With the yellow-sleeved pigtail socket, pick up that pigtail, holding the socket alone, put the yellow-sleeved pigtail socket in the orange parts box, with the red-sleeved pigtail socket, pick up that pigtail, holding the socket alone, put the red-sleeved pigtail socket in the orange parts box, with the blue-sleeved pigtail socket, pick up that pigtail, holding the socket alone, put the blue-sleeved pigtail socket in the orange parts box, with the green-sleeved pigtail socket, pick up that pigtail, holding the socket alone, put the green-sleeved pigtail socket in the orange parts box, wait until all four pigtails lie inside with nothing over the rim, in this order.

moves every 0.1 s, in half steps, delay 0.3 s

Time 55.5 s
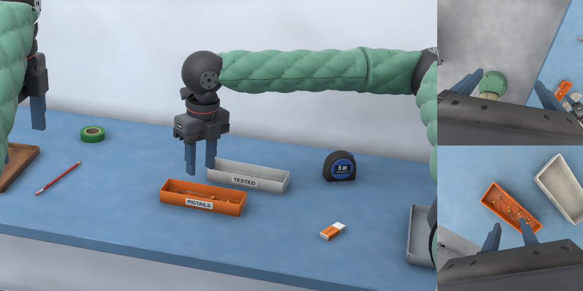C526 R502677585500600500580500561050e626629608 L432622496500600500525500597110e443619382

R524452465
R519466471
R513480480
R507488490
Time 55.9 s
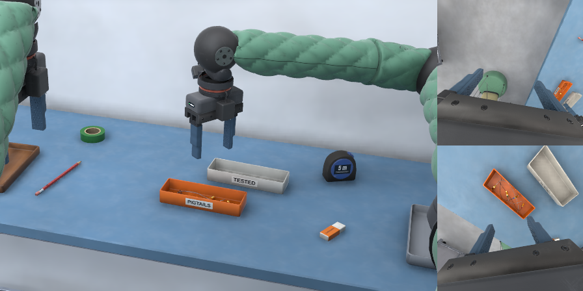C526 R507663577500600500580500561069e628628608 L432622496500600500525500597110e443619382

hold
hold
hold
hold
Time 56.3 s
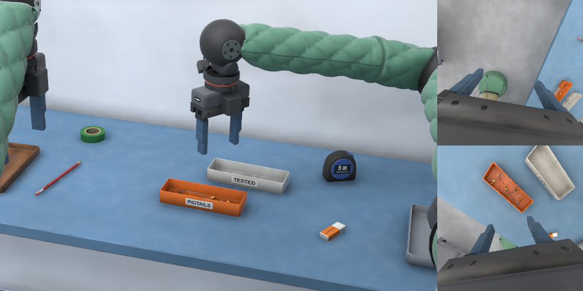C526 R510660574500600500580500561069e629628608 L432622496500600500525500597110e443619382

hold
hold
hold
hold
